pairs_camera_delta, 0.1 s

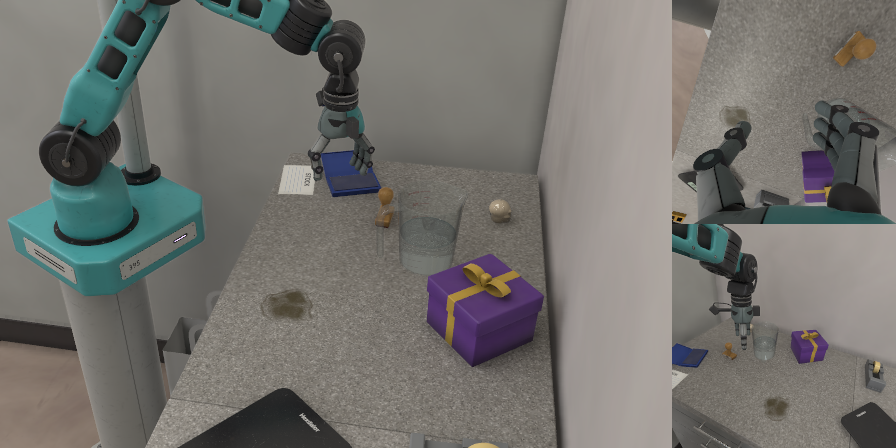R 6 -100 1365, -2 83 55, 89 -24 39, 66, tips 0 -43 122, 19 38 123, 0 38 123, -19 38 123. Camera 869, 0 -83 -56

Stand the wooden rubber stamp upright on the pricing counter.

position x=+31 y=-7 z=+45 rotation rx=+0.0 ry=+4.8 rz=+2.7 grip=-9 thumb thumb_x=+0 thumb_y=+3 thumb_z=+0 index index_x=+0 index_y=+1 index_z=+0 middle middle_x=+0 middle_y=+1 middle_z=+0 ring ring_x=+0 ring_y=+1 ring_z=+0
